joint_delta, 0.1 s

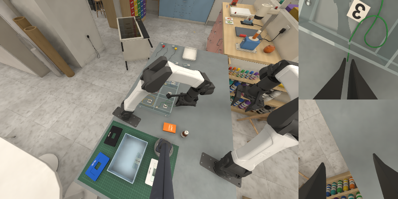R joints 0 27 72 83 88 2, 399 -293 117, -4 3 -100, 4 100 3, 75. L joints 52 33 81 70 91 -14, 288 34 37, -3 8 -100, 91 41 0, 9. Camera -99 34 632, 47 26 -84, 49 -87 0

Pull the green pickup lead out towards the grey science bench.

L499500505494499499507
